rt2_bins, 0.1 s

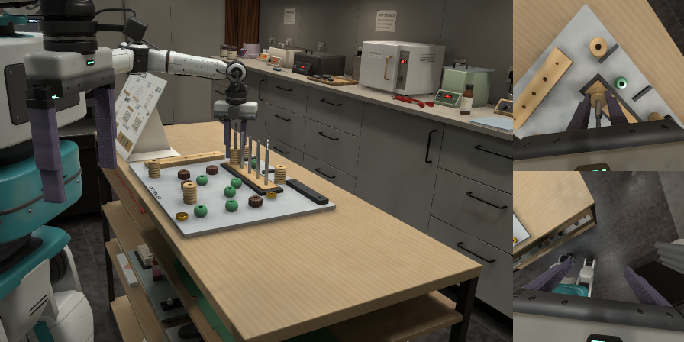R 318 -195 274, 0 0 -100, 0 -100 0, 128. L 342 640 61, 0 0 -100, 100 5 0, 34. Base. Camera 655 -749 493, -16 93 -32, 98 18 3

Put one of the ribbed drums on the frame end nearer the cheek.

0 128 128 128 128 128 128 0 128 128 128 128 128 128 157 128 128 128
